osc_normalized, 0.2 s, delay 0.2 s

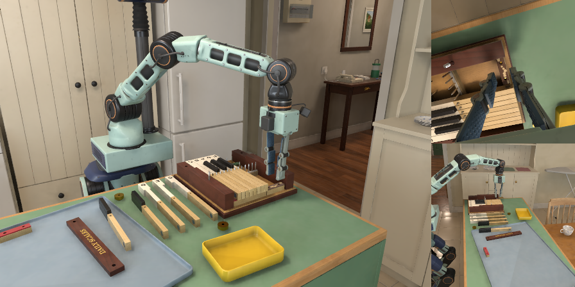R 611 244 89, -1 0 -100, 100 0 -1, 30. Base. Camera 1254 -379 472, -79 52 -32, 55 84 0

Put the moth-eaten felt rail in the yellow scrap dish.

[-0.002, 0.000, -0.098, 0.000, 0.000, 0.000, 0.57, 0.000, 0.000, 0.000]
